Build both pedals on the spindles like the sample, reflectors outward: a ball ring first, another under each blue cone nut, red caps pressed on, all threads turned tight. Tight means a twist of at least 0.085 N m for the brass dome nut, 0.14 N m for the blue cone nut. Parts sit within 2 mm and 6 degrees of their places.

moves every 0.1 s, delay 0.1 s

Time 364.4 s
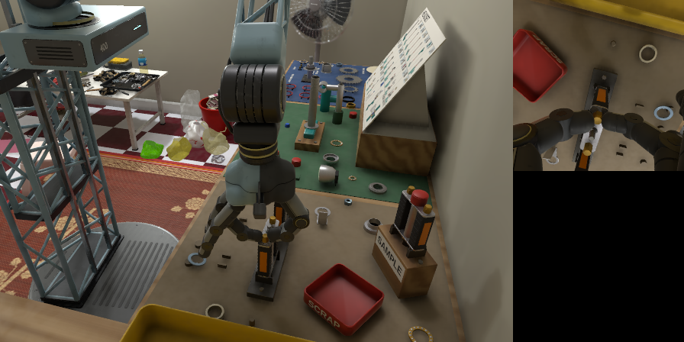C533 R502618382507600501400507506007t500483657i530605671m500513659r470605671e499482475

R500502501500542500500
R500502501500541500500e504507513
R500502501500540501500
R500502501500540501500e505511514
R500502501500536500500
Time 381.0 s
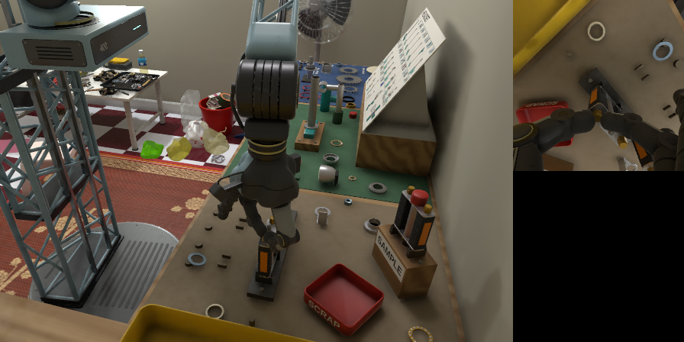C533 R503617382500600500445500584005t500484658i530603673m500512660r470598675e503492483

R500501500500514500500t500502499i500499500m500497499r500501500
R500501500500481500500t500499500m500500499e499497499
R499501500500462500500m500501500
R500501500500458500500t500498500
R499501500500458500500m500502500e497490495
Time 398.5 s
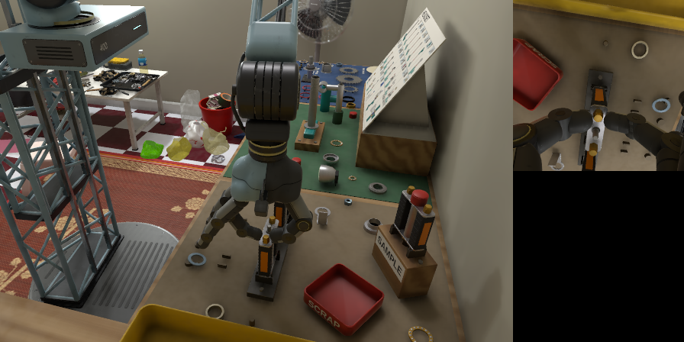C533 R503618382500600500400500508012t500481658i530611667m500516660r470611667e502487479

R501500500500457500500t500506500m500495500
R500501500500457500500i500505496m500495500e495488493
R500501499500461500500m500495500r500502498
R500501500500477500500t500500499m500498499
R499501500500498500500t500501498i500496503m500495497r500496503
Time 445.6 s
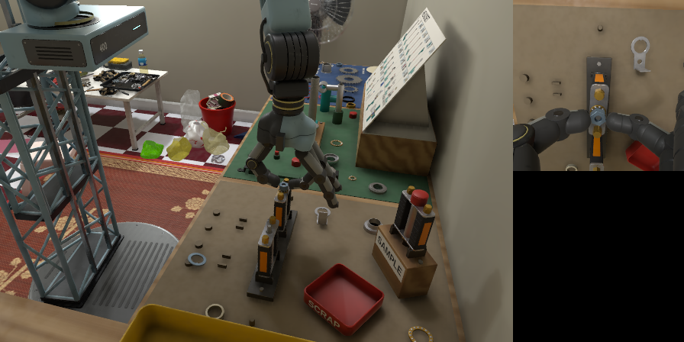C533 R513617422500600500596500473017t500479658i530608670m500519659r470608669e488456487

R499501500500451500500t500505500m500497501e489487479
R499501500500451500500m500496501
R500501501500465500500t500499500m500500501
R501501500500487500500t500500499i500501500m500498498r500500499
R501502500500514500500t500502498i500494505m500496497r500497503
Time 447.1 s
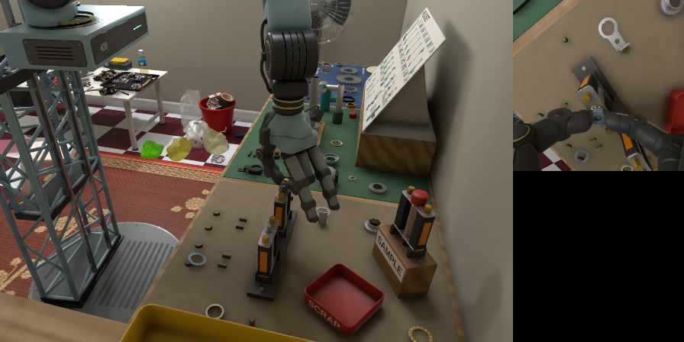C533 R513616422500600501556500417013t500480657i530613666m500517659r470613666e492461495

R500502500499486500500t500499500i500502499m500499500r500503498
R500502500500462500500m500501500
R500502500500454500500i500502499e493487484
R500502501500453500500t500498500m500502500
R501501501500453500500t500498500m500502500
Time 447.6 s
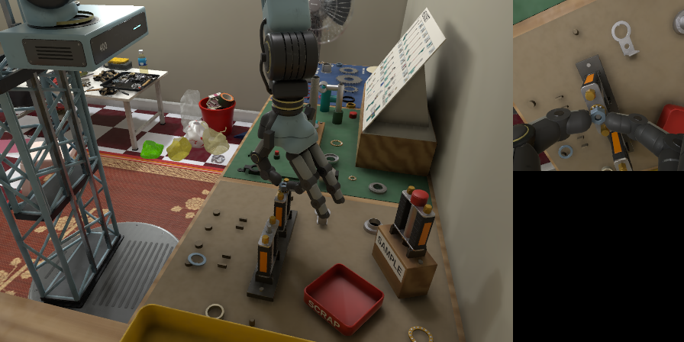C533 R513617422500600500583500445016t500479657i530614665m500518659r470615665e491460492

R500501499500453500500t500498500m500502500e490487480
R500501500500452500500t500501501i500510491m500500501r500510492
R500501502500451500500t500505501m500496501
R500500500500450500500m500496501e488487478
R500501499500459500500t500500499i500504497m500495500
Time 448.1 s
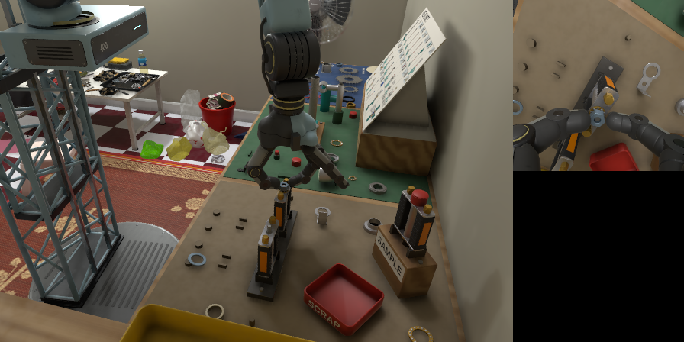C533 R513617422500600500595500530016t500479658i530622659m500518660r470623659e485453481

R501502500500479500500t500501499m500499499
R500502500500494500500t500502498i500498502m500496497r500498502
Ri500493506r500495504
Rt500503499i500493506m500496498r500494505
R500501501500510500500i500492506r500494505
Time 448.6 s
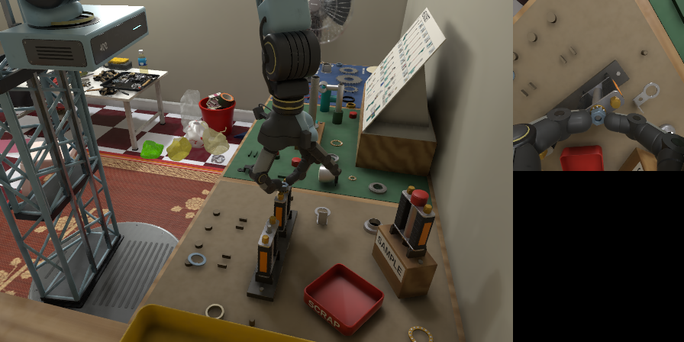C533 R513617422500600500583500556013t500480657i530621660m500517659r470621660e483450476

R500501501500530500500i500492506r500493505
R500502500500545500500i500492506r500493505e511510524
R500502500500549500500i500493505
R500502500500549500500r500495503
R500502499500549500500e511514524
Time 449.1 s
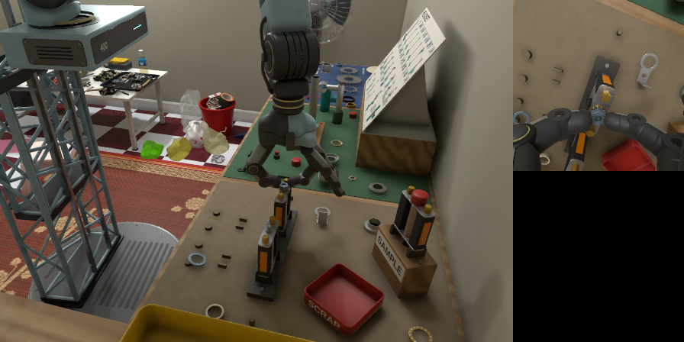C533 R513616422500600500600500496013t500480657i530610668m500517659r470612667e486454484

R500502499500548500500
R499502500500547500500t500503499i500498501r500497502
R499503499500546500500e508514521
R499502499500546500500i500496502m500495498r500496503
R500502500500534500500t500502499i500498501m500496499r500498501
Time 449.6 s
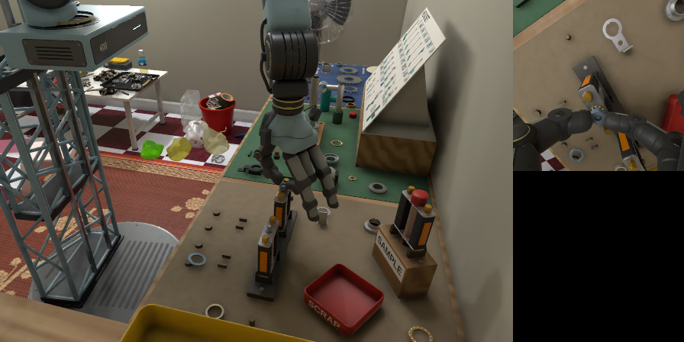C533 R513616422500600501568500427013t500481657i530607670m500517659r470608669e491461494

R500503500500501500500t500501500i500501500m500499500r500501499
R500503500500470500500t500499500i500502499m500501500e496492492
R500502500500456500500i500502499
R500502500500453500500t500498500m500501500
R500502500500452500500t500498500m500501500e491486482
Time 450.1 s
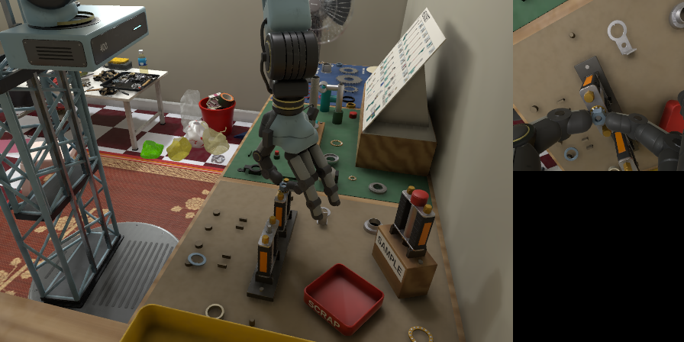C533 R513617422500600500579500439015t500480657i530607670m500518659r470608669e491461494

R500501500500452500500t500497500m500502500
R500501501500452500500t500497500m500503500
R500501500500452500500t500504501i500517487m500497501r500517488e489486479
R499501500500451500500
R500501501500453500500e489488480
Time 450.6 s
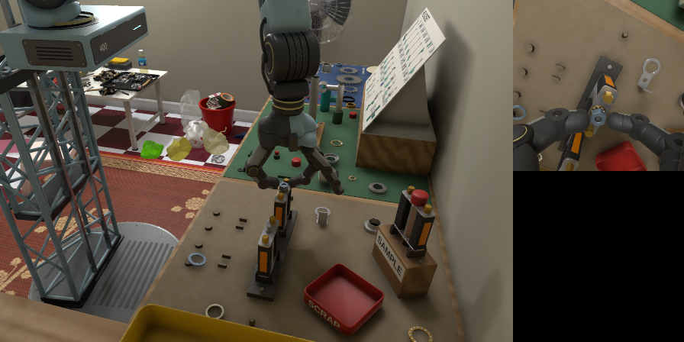C533 R513617422500600500597500523017t500479658i530615664m500519660r470616664e486454483

R500501500500471500500t500501499i500505496m500499499
R501501500500494500500t500502498i500498502m500497497r500499501
R501501500500521500500i500493506m500496497r500495504
R500501500500541500500t500504498m500496498r500494505e509508521
R500502500500549500500i500493506r500494505
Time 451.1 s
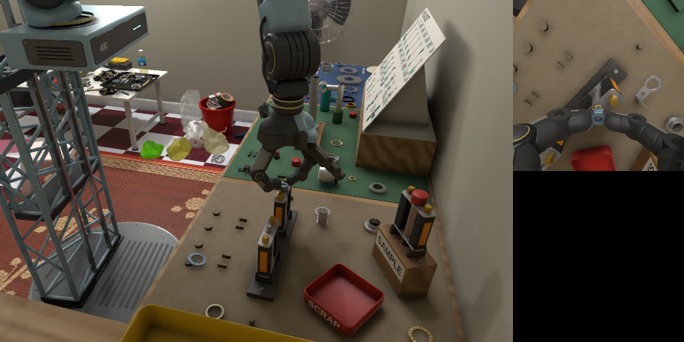C533 R513616422500600500593500537013t500480658i530620661m500517659r470621660e484451478

R500502500500550500500t500503499i500494505r500493505e512513525
R500502499500549500500r500494505
R500502499500548500500i500499501m500496499r500495504
R499502499500547500500r500495503e509514522
R499502499500546500500t500503498i500499500m500495498r500499501
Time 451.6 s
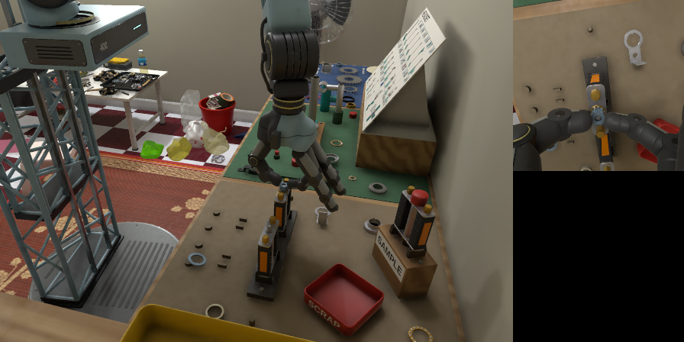C533 R513616422500600500591500458013t500481658i530614666m500517659r470614666e490458490

R499502500500545500500t500504498i500498501r500498501
R499503500500541500500t500503499r500497502
R499502500500512500500t500501500i500503498m500498500r500496502e502504508
R500502500500477500500t500499500i500506496m500501500
R500503500500458500500r500501499
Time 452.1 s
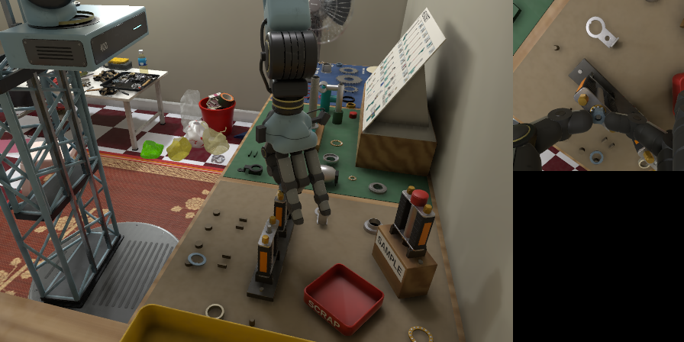C533 R513616422500600500550500414013t500481657i530609670m500517659r470604673e493464498

R500502500500453500500t500498500m500501500r500501499e492486483
R500502501500452500500t500498500m500502500r500503498
R500502501500452500500t500497500m500503500
R500501499500452500500t500497500r500508495e490486481
R500500500500452500500t500500501i500511490m500498501r500524482
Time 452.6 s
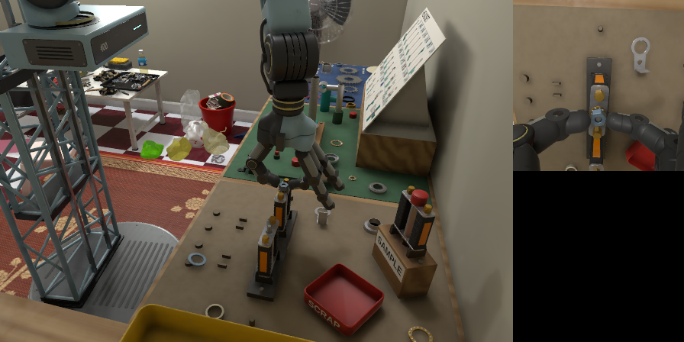C533 R513617422500600500596500473018t500478657i530614666m500520659r470600675e489457488

R500501501500451500500m500496501
R499501500500451500500
R500501500500465500500m500495500e492491486
R500501500500484500500t500501499i500506495m500498499
Rt500503498i500504497m500495497r500503497
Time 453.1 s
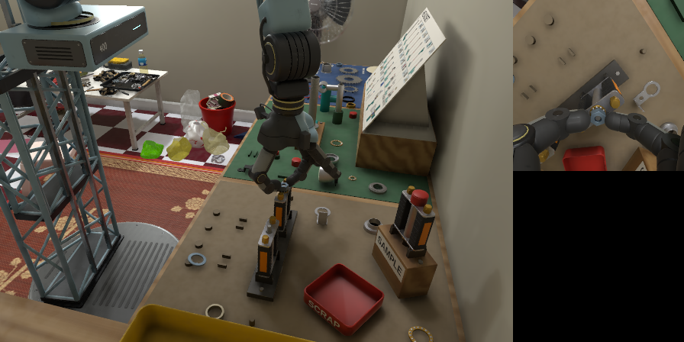C533 R513617422500600501585500553016t500478658i530619662m500518661r470619662e484451477

Rt500505497i500499501m500494496r500498501
Ri500492506r500494504
Rt500502500i500491507m500497499r500496503
R500501500500507500500t500501500i500495504
R500502500500525500500i500495503r500504497
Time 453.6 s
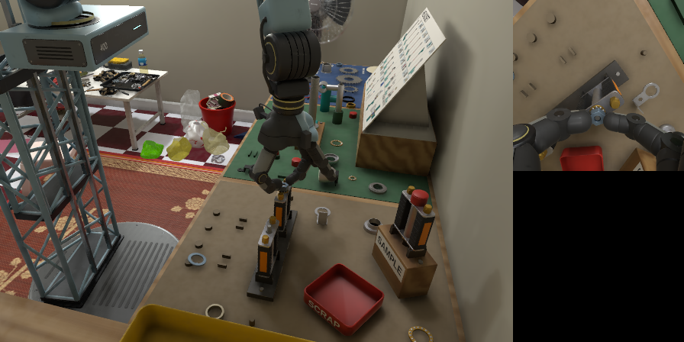C533 R513617422500600500583500555013t500480657i530614665m500516659r470610669e483451477

R499503500500542500500t500502499i500497502m500496498e510510521
R499503500500549500500i500499501
R499502499500550500500i500497501m500495498
R499502499500549500500t500503499i500498501m500494498r500503498e511514524
R499502499500548500500i500498501r500502499
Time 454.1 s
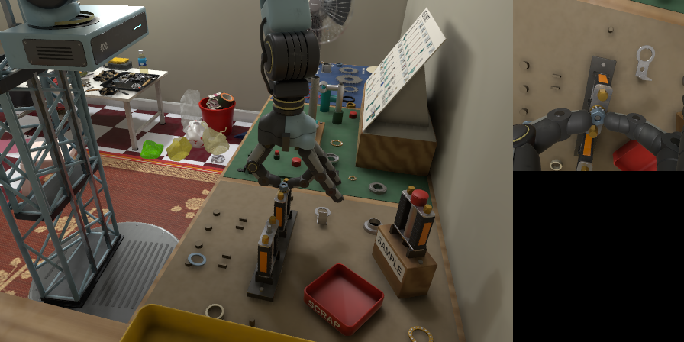C533 R513617422500600500598500481013t500480657i530610669m500516659r470611668e488455486

R499503500500547500500t500503499i500493504m500493497r500500499
R499503500500546500500t500504499i500492505m500492497r500498501e508514520
R499503500500546501500i500492505r500496503
R499503500500539501500t500503499i500496502m500494498r500495503
R499503500500508500500t500501499i500502499m500498499r500499501e501502504
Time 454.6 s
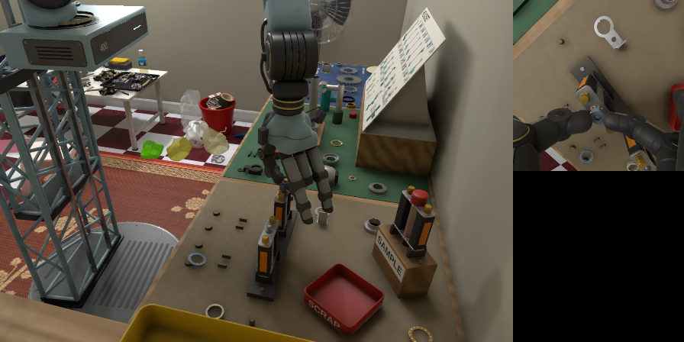C533 R513616421500600500551500414012t500481657i530602673m500516660r470610669e493463497

R500503500500475500500t500499500i500505497m500501500r500502498
R500503501500458500500e494488487
R500502501500453500500t500498500m500501500
R500502501500452500500m500501500
R500502500500452500500t500497500m500502500e490486480
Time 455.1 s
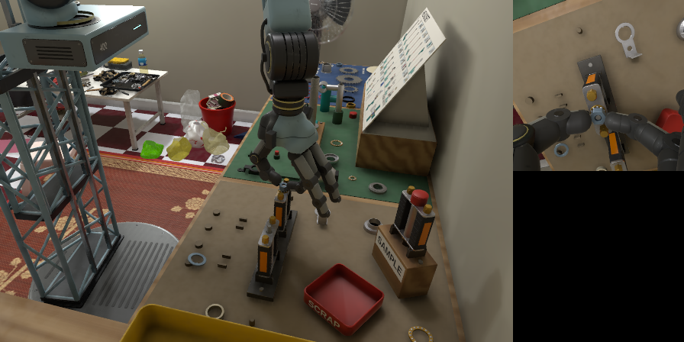C533 R513617422500600500587500450016t500479657i530606671m500518660r470610668e491460493

R500501501500452500500t500497500m500502500
R500501501500451500500t500503501i500519486m500501500r500514489e490486480
R499500500500451500500t500505501
R499501500500452500500
R500501500500467500500t500500501e491492485
